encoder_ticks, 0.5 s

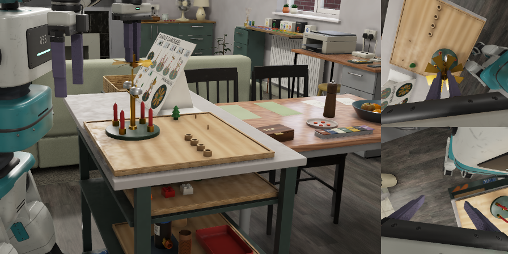R joints -34 134 75 130 -44 88 -102, 259 -160 1124, 0 0 -100, 0 100 0, 128. L joints 144 62 -113 119 -57 101 19, 335 280 1122, 0 0 -100, -58 -81 0, 18. Torso joints 364. Camera 568 -1217 1357, -3 96 -29, 100 4 3
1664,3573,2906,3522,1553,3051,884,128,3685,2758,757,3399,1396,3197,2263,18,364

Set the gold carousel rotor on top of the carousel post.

1664,3573,2906,3522,1553,3051,884,128,3661,2778,748,3435,1362,3168,2272,13,364
